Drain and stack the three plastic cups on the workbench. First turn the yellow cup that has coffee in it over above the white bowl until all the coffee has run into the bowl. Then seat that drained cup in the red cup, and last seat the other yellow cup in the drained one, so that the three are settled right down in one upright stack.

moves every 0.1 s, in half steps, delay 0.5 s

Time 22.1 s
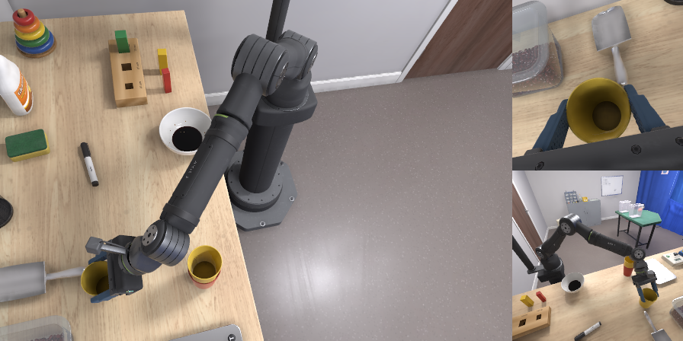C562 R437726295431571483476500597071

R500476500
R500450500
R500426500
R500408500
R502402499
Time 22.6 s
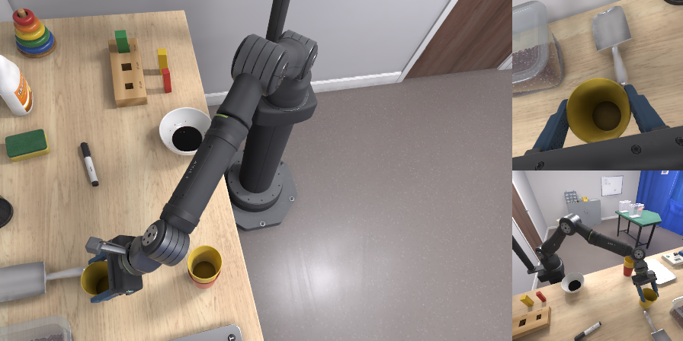C562 R437725295431571483476500597071

R508398501
R518400503
R536408506
R557422509
R577446510
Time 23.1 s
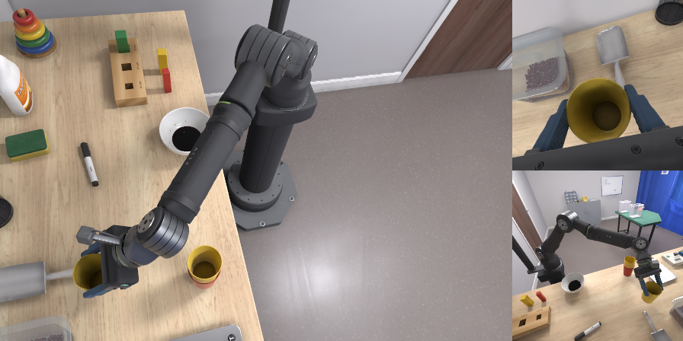C562 R438705295431571483476500597071

R593466513
R598484513
R600494515
R604500514
R601502514
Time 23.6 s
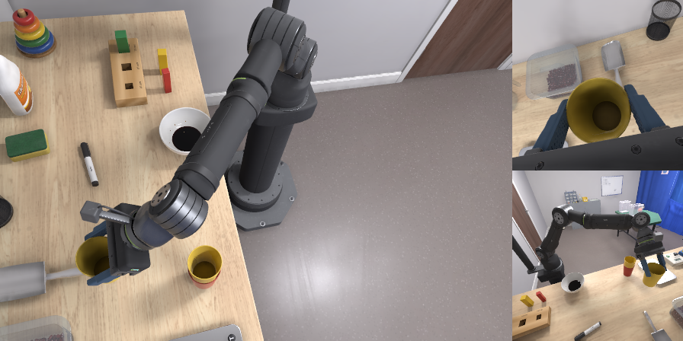C562 R450683297431571482476500597071

R597508512
R590510513
R566512509
R542510506
R520506502
